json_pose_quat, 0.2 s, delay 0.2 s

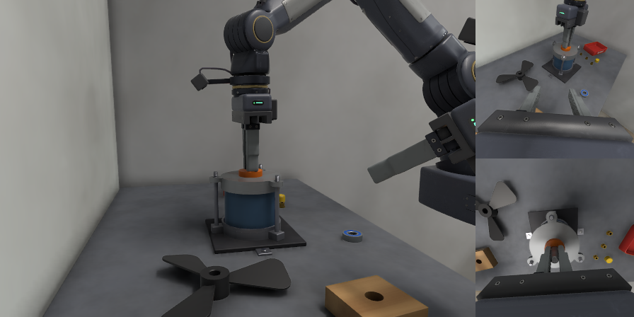R 511 -281 131, -1 1 -100, -24 -97 0, 13. L 444 -36 157, 35 -77 -53, -91 -41 0, 56. Base. Camera 790 266 235, -42 -90 -15, -91 42 -1
{"right": {"position": [0.511, -0.281, 0.131], "rotation": [0.003, -0.993, 0.122, 0.003], "gripper": 0.013}, "left": {"position": [0.444, -0.036, 0.157], "rotation": [0.262, 0.735, -0.475, 0.407], "gripper": 0.056}, "base": [0.000, 0.000, 0.000]}

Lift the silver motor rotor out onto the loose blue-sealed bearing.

{"right": {"position": [0.509, -0.281, 0.140], "rotation": [0.003, -0.993, 0.121, 0.001], "gripper": 0.000}, "left": {"position": [0.443, -0.036, 0.157]}}
